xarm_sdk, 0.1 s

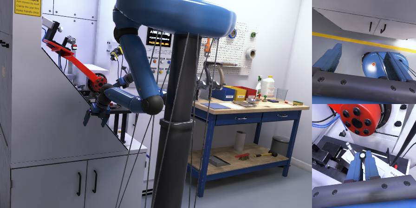R 632 -85 1097, 76 31 -57, 38 -93 1, 11. L 273 242 970, 42 6 -90, -12 -99 -12, 94. Base. Camera -1129 1011 1457, 74 -63 -21, -63 -77 11
right.set_servo_cartesian([631.5, -85.1, 1096.9, 179.5, -55.1, 22.7])
right.set_gripper_position(104)
left.set_servo_cartesian([272.9, 241.8, 970.3, -172.4, -24.2, -9.9])
left.set_gripper_position(850)
base.move(0.0, 0.0, 0.0)

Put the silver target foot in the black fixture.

right.set_servo_cartesian([648.9, -62.6, 1096.6, 179.6, -55.3, 23.7])
right.set_gripper_position(0)
left.set_servo_cartesian([272.0, 241.8, 970.5, -172.4, -24.2, -9.9])
base.move(-0.1, 0.0, 0.0)
